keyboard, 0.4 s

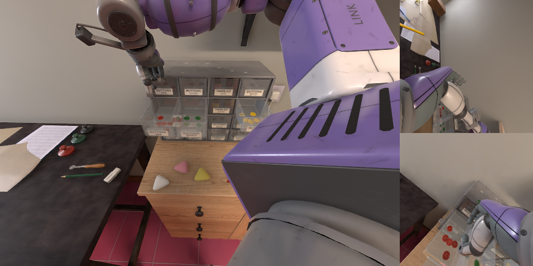R -145 190 402, 2 100 -1, -6 1 100, 17, tips 17 25 107, 17 69 108, 6 44 74, -10 41 66. L -244 -99 58, 46 -10 88, 82 -34 -46, 96, tips 15 12 123, 21 -106 124, 4 -106 125, -13 -107 122. Camera 499, 0 67 74, 100 0 0

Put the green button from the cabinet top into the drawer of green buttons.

R> d2 r37 w30 i1 q14 j1
